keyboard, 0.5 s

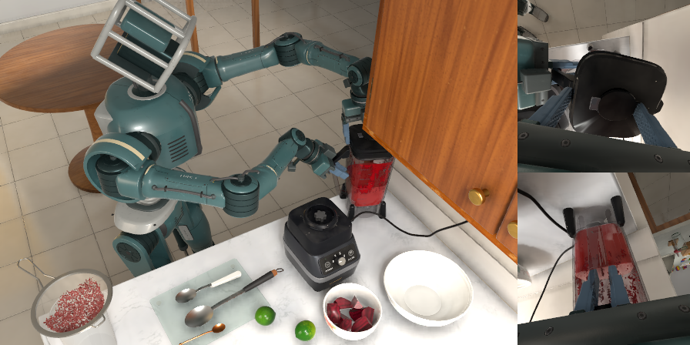R 226 1009 1120, 74 66 10, -12 -1 99, 16. L 277 876 1124, 14 99 0, 98 -14 11, 91. Base. Camera 1165, -2 67 74, 100 3 0

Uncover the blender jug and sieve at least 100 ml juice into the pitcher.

R> x16 L> r31 s1 x21
